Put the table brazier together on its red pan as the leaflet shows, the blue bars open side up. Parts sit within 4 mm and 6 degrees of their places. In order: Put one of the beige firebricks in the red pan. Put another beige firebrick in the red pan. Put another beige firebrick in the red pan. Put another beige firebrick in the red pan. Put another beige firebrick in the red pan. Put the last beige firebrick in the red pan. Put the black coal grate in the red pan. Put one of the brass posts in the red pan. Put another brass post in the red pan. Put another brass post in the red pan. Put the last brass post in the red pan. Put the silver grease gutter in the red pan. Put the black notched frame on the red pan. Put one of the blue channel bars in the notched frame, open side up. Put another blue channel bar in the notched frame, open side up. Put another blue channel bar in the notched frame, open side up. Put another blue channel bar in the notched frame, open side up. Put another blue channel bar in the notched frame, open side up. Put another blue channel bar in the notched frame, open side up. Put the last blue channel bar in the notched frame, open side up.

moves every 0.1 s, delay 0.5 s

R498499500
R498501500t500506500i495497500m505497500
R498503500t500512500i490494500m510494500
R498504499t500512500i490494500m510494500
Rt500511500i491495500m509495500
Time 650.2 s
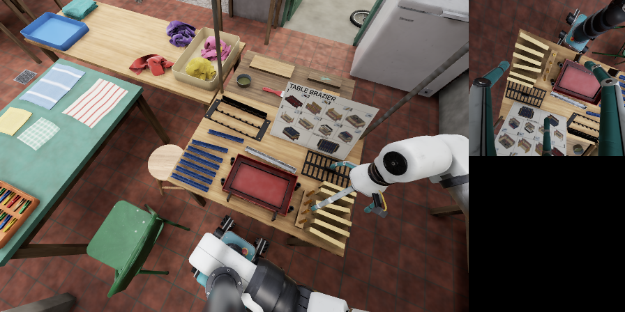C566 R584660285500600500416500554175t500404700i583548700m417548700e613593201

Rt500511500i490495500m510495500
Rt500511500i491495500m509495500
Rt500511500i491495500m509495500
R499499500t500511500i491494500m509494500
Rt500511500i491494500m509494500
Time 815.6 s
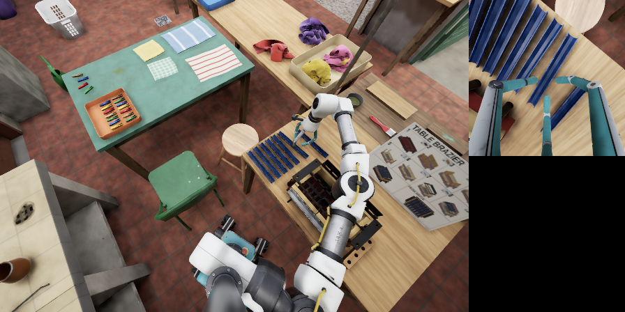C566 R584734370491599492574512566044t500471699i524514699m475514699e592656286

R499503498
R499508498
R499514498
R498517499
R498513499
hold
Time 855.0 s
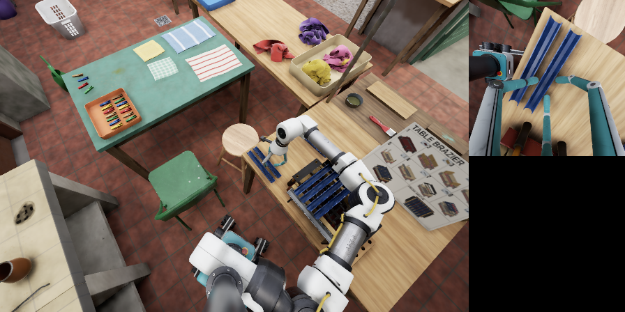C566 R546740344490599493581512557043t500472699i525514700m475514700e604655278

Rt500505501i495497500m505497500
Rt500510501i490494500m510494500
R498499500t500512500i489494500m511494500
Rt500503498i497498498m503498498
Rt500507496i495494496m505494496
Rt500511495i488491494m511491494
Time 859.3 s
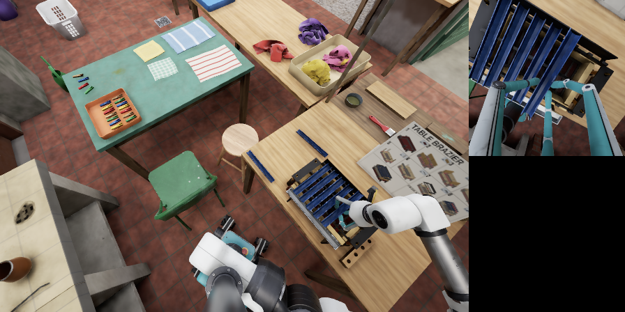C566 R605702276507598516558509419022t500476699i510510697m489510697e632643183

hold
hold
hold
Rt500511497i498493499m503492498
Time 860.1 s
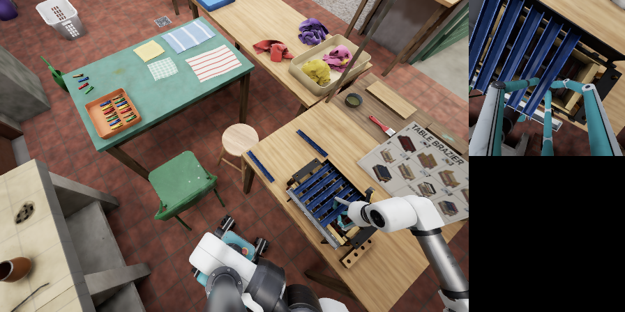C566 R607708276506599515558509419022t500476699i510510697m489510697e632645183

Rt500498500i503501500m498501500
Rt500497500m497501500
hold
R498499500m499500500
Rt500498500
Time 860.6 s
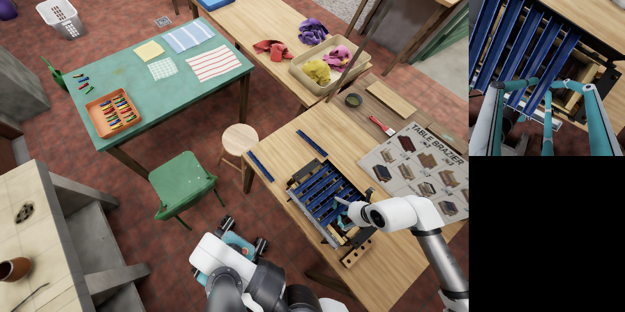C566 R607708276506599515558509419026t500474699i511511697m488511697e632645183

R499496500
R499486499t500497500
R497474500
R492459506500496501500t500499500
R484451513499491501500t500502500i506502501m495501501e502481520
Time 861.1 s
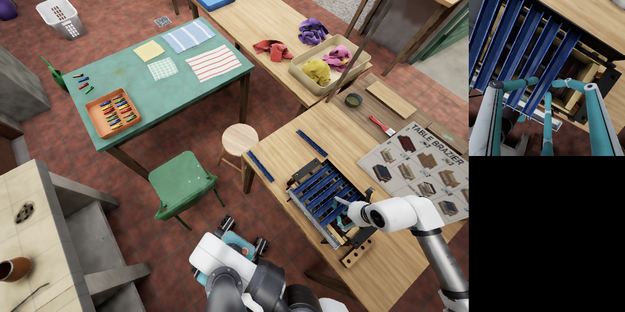C566 R607708276506599515558509419030t500472699i514512697m485512697e632645183

R470457526498481501500t500504501i507502502m494501502e504475536
R458469537498473502500i507501502m494501502e503474551
R449484545498468502500t500501500i504500501m496501501e502478560
R446495549498465502500e500484565
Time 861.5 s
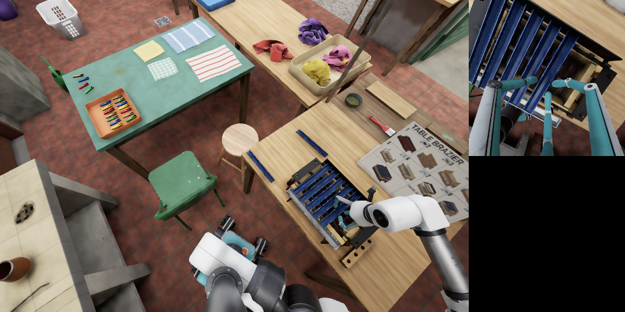C566 R606701277505599516559510420032t500470699i514512697m485512697e632644184

R444503550498464502500e497490569
R444508550498464502500i501500500e493494571
R444513550498465502500e489498572
R444516550498465502500e484501573
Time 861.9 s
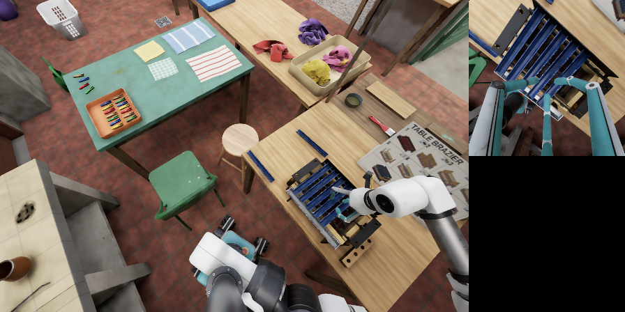C566 R595691287500599514577509437038t500474700i522513699m478513699e634635200

R445519549498465502500
R445522548498465501500
R446525548498466501500
R446528547498467500500e466513569
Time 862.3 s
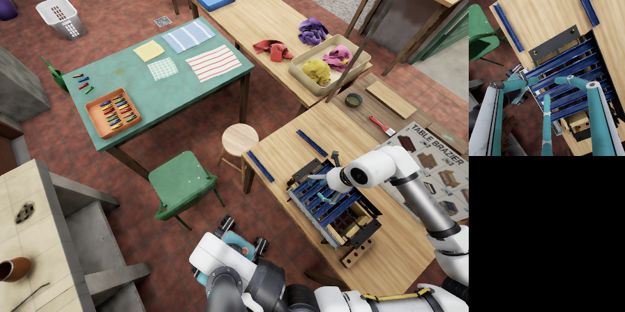C566 R577693303493599509595510472040t500473699i523513699m477514699e632631223

R447532546498468500500e462516566
R449536544498468500500e459519562
R453543540498471500500
R459549535499474499500
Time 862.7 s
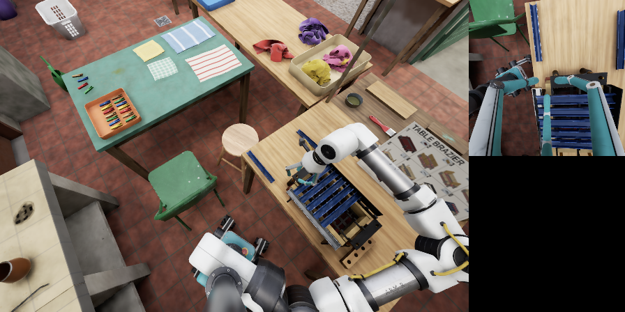C566 R560699318489599502599511510040t500473699i523513699m477514699e624633248

R471553524500482499500
R482553514500489500500
R492548505
R497540501
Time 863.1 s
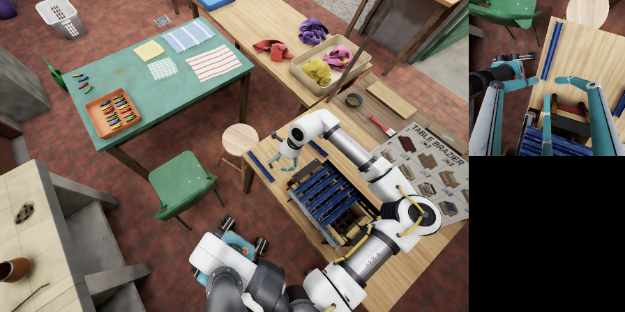C566 R545711332489599495589512543040t500473699i523513699m477514699e611639269

R499526500501500500500
hold
hold
hold
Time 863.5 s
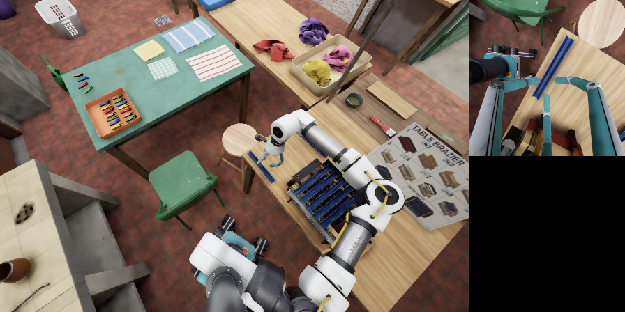C566 R538728338491599492581512557040t500473699i523513699m477514699e604648278

hold
hold
R498505500t500498500i502501500m498501500
R498510500
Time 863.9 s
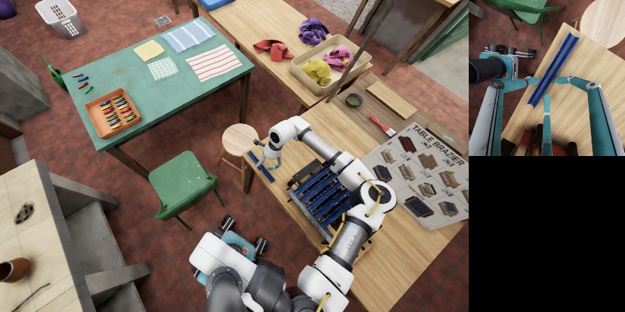C566 R538735338491599493581512558040t500473699i523513699m477514699e604652278

R498516500t500499500
R499517501
R499513500
hold
hold
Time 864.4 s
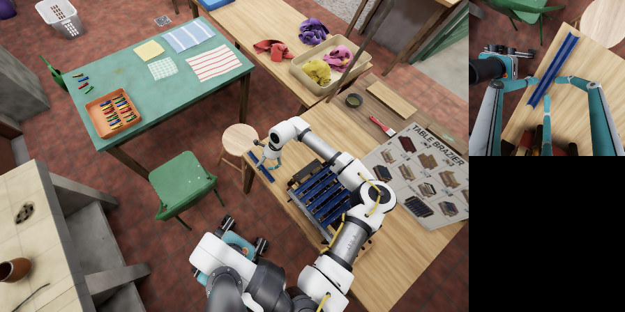C566 R537736338490599493581512557043t500471699i524514699m476514699e604653278

hold
hold
Rt500505500i495497500m504497500
Rt500511500i491495500m509494500
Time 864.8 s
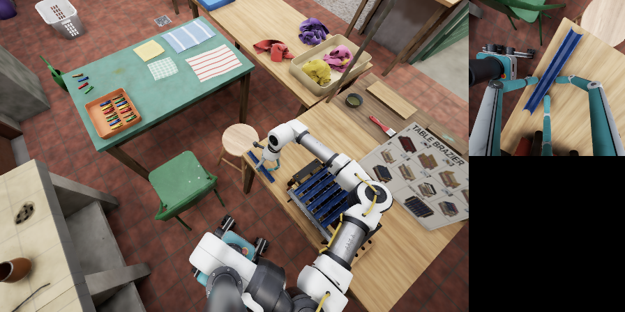C566 R538741338491599493581512557044t500471699i525514699m475515699e604655279

Rt500512500i490494500m510494500
Rt500501500i499499500m501499500
Rt500505498i495496498m504496498
Rt500510496i490492495m510493495
Rt500513495i486490494m514491494
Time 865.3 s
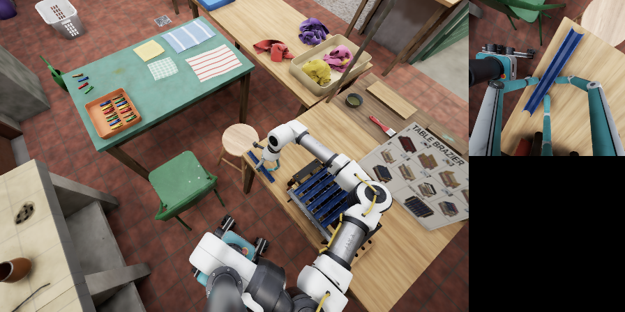C566 R537741338491599493581512557035t500476700i521512700m479512699e604655279

Rm511491496
R498493500t500515496i491490497m507490498
R498482500t500514497i494490498m504490499
R498465500i492491497m508491497
R499449499e502472497
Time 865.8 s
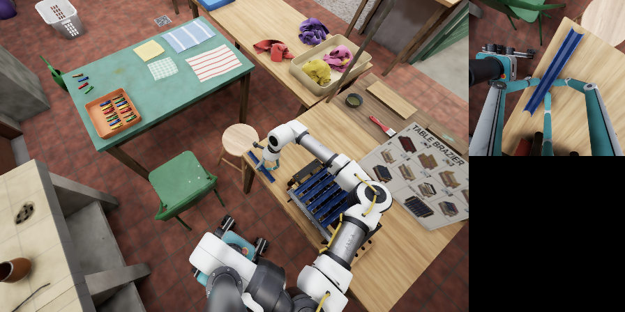C566 R538741338491599493581512557025t500477699i513511698m487511697e604655278

R502437497500502500500
R506431492500505500500
R514432484501510500500
R524438474501515500500
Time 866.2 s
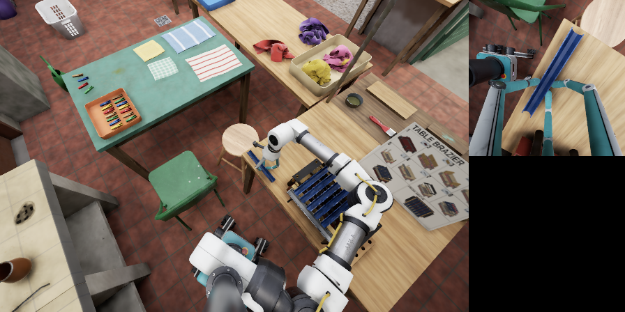C566 R537737338490599493581512557023t500477699i511511698m488511698e604653278

R533445466502520500500
R539454460502524501500e539478446
R543461455502527501500m505490497e540480438
R546468452502529500500
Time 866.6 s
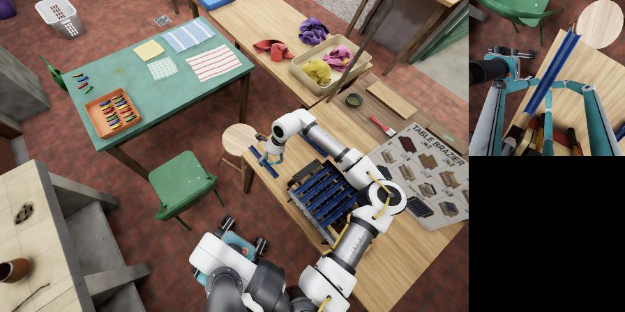C566 R539716336490599494584512554022t500477699i510511698m490511697e606642275

R548473450502530500500
R548479449502531500500
R549483449502531499500
R549487448502532499500e524502421
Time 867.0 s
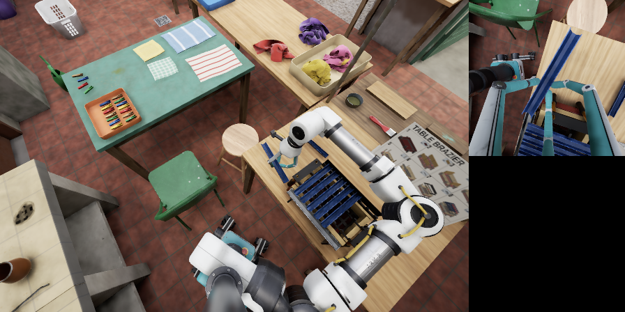C566 R551701325489599500594511532022t500477699i510511698m490511697e618633259

R549489448503532498500e519503418
R549492448503532498500i494490497
R550496448502532498500
R550499448502532498500
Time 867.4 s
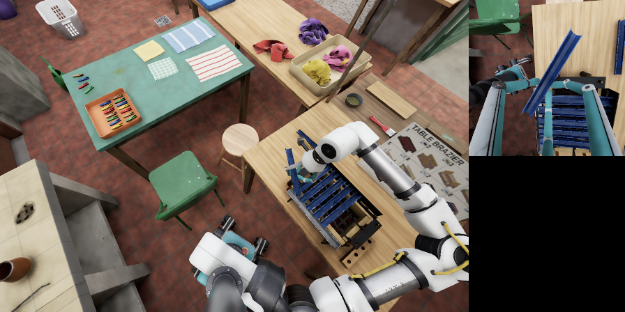C566 R567694310489599506599511498022t500477699i510511697m490511697e629631236

R550503448501532498500
R548506449502532498500
R545511452501530498500
R540516457501527497500
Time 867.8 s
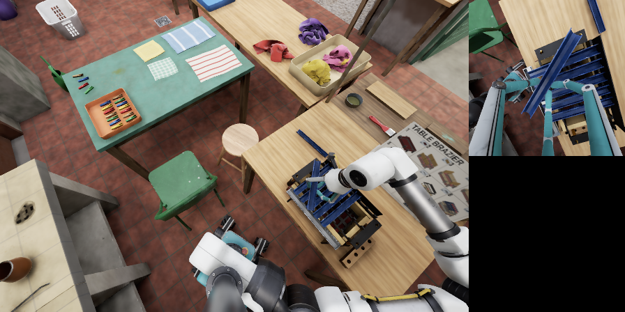C566 R584691294494599513593510464022t500477699i510510698m490511697e634633210

R532520465500522498500
R523523475500516498500
R514520484500510498500i493491497m507492497
R506513492
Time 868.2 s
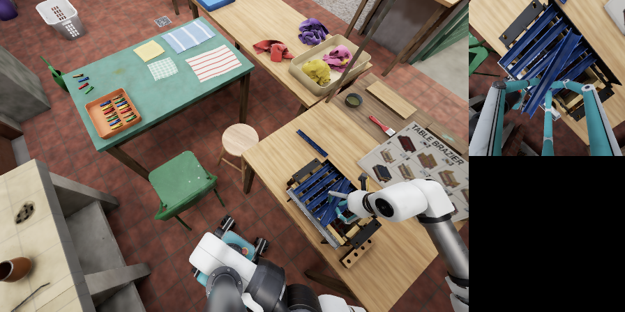C566 R600693278501599516574510434022t500477699i510510698m489510697e633641187

R501505497
hold
hold
hold
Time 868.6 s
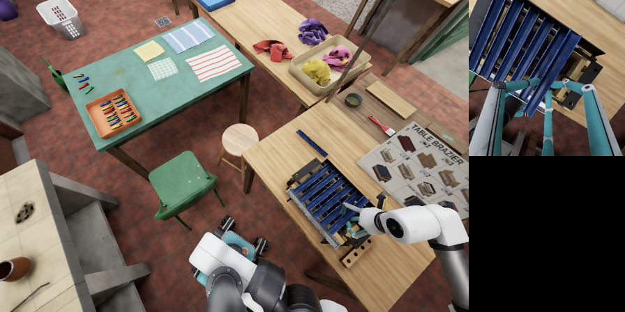C566 R610700269506599516559509420022t500477699i510511698m490511697e630647175

R501505501500500501500
R502511502500499503500
R503516502
R503516501m505491497
R501511501
